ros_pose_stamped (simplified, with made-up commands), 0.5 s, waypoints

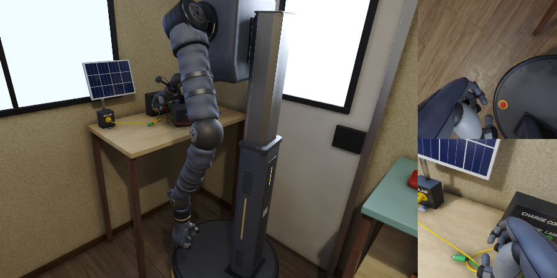R 543 -86 866, 6 36 -93, 97 -25 -3, 10, tips 17 29 106, 17 65 108, 6 43 74, -10 40 66, -21 39 59. L 14 246 533, -33 -58 -74, -27 -70 66, 10, tips 17 -29 106, 17 -65 108, 6 -43 74, -10 -40 66, -21 -39 60. Base. Camera -479 874 1319, 52 -75 -40, -81 -58 3
right_pose: {position: {x: 0.5434, y: -0.0859, z: 0.8658}, orientation: {x: -0.780, y: -0.599, z: -0.134, w: 0.125}}
right_gripper: {position: 0.0104}
right_thumb: {thumb_x: 0.0174, thumb_y: 0.0287, thumb_z: 0.1063}
right_index: {index_x: 0.0175, index_y: 0.0650, index_z: 0.1078}
right_middle: {middle_x: 0.0064, middle_y: 0.0432, middle_z: 0.0739}
right_ring: {ring_x: -0.0098, ring_y: 0.0404, ring_z: 0.0657}
right_little: {little_x: -0.0214, little_y: 0.0393, little_z: 0.0594}
left_pose: {position: {x: 0.0142, y: 0.2463, z: 0.5331}, orientation: {x: 0.915, y: -0.188, z: -0.110, w: 0.340}}
left_gripper: {position: 0.0103}
left_thumb: {thumb_x: 0.0174, thumb_y: -0.0288, thumb_z: 0.1060}
left_index: {index_x: 0.0175, index_y: -0.0651, index_z: 0.1081}
left_middle: {middle_x: 0.0062, middle_y: -0.0431, middle_z: 0.0744}
left_ring: {ring_x: -0.0098, ring_y: -0.0400, ring_z: 0.0660}
left_little: {little_x: -0.0210, little_y: -0.0389, little_z: 0.0598}
base: {forward: 0.0000, left: 0.0000, turn_left: 0.000}

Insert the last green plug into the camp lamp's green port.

right_pose: {position: {x: 0.5265, y: -0.0543, z: 0.8505}, orientation: {x: -0.690, y: -0.703, z: -0.121, w: 0.123}}
right_gripper: {position: 0.0105}
right_thumb: {thumb_x: 0.0177, thumb_y: 0.0282, thumb_z: 0.1066}
right_index: {index_x: 0.0170, index_y: 0.0646, index_z: 0.1077}
right_middle: {middle_x: 0.0064, middle_y: 0.0432, middle_z: 0.0741}
right_ring: {ring_x: -0.0098, ring_y: 0.0404, ring_z: 0.0658}
right_little: {little_x: -0.0211, little_y: 0.0392, little_z: 0.0589}
left_pose: {position: {x: 0.0143, y: 0.2462, z: 0.5330}, orientation: {x: 0.915, y: -0.189, z: -0.110, w: 0.340}}
left_gripper: {position: 0.0105}
left_thumb: {thumb_x: 0.0173, thumb_y: -0.0287, thumb_z: 0.1060}
left_index: {index_x: 0.0174, index_y: -0.0650, index_z: 0.1081}
left_middle: {middle_x: 0.0062, middle_y: -0.0433, middle_z: 0.0746}
left_ring: {ring_x: -0.0099, ring_y: -0.0400, ring_z: 0.0658}
left_little: {little_x: -0.0208, little_y: -0.0388, little_z: 0.0599}
base: {forward: -0.0001, left: 0.0000, turn_left: 0.000}
